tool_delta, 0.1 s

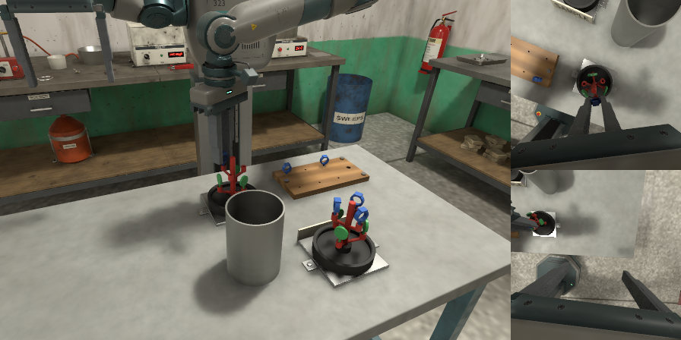R -356 183 654, 0 100 0, -95 0 -32, 128. L -67 355 663, 0 100 0, -58 0 -81, 23. Base. Camera 480, 1 51 86, 100 -2 0

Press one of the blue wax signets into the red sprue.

R500500499500500500500 L499500498500500500479 B500500500
